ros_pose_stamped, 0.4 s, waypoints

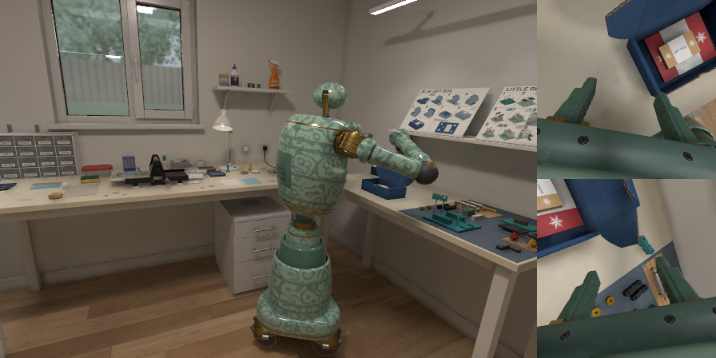R 535 -140 215, 68 18 -71, 73 -13 67, 70. L 519 199 173, 33 -26 -91, -62 -78 0, 72. Base. Camera -712 -1257 501, 36 90 -26, 93 -36 4
right_pose: {position: {x: 0.5353, y: -0.1403, z: 0.2155}, orientation: {x: 0.673, y: 0.634, z: 0.335, w: 0.180}}
right_gripper: {position: 0.0701}
left_pose: {position: {x: 0.5192, y: 0.1990, z: 0.1729}, orientation: {x: 0.922, y: -0.322, z: 0.202, w: 0.073}}
left_gripper: {position: 0.0721}
base: {forward: 0.0000, left: 0.0000, turn_left: 0.000}

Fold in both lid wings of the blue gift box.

right_pose: {position: {x: 0.5671, y: -0.1389, z: 0.2090}, orientation: {x: 0.725, y: 0.641, z: 0.246, w: -0.045}}
right_gripper: {position: 0.0921}
left_pose: {position: {x: 0.5594, y: 0.1978, z: 0.1975}, orientation: {x: 0.812, y: -0.533, z: 0.204, w: 0.118}}
left_gripper: {position: 0.0921}
base: {forward: 0.0001, left: 0.0000, turn_left: 0.000}
